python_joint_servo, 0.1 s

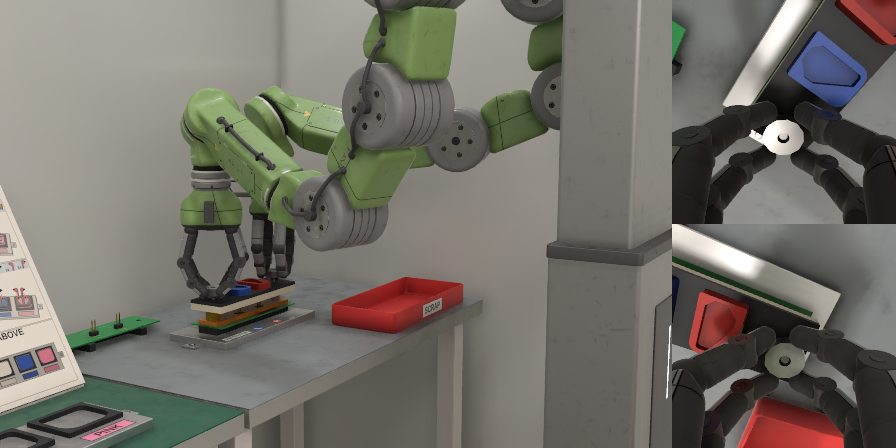R joints -17 -16 71 48 133 129 -143, 484 -79 85, 0 0 -100, 40 -92 1, 9, tips 18 -13 146, 18 12 146, -18 11 146, -18 -12 146. L joints -16 9 16 92 109 160 159, 485 80 85, 0 0 -100, -83 -56 0, 11, tips 19 14 147, 18 -13 147, -18 -13 147, -18 13 146. Torso joints 746. Base. Camera -468 1256 407, 52 -84 -15, -85 -53 0
right.servo_j([-0.291, -0.273, 1.238, 0.834, 2.325, 2.252, -2.501])
right.gripper.move(0.009)
right.move_thumb(0.018, -0.013, 0.146)
right.move_index(0.018, 0.012, 0.146)
right.move_middle(-0.018, 0.011, 0.146)
right.move_ring(-0.018, -0.012, 0.146)
left.servo_j([-0.284, 0.160, 0.278, 1.610, 1.907, 2.794, 2.780])
left.gripper.move(0.011)
left.move_thumb(0.019, 0.014, 0.147)
left.move_index(0.018, -0.013, 0.147)
left.move_middle(-0.018, -0.013, 0.147)
left.move_ring(-0.018, 0.013, 0.146)
torso.move(0.746)
base.move(0.000, 0.000, 0.000)

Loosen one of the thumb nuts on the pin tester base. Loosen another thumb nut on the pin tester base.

right.servo_j([-0.289, -0.298, 1.322, 0.738, 2.361, 2.196, -2.471])
right.gripper.move(0.020)
right.move_thumb(0.018, -0.017, 0.147)
right.move_index(0.018, 0.018, 0.147)
right.move_middle(-0.018, 0.017, 0.147)
right.move_ring(-0.018, -0.016, 0.147)
left.servo_j([-0.284, 0.179, 0.243, 1.629, 1.888, 2.813, 2.769])
left.gripper.move(0.017)
left.move_thumb(0.019, 0.016, 0.147)
left.move_index(0.018, -0.017, 0.147)
left.move_middle(-0.018, -0.016, 0.147)
left.move_ring(-0.018, 0.017, 0.147)
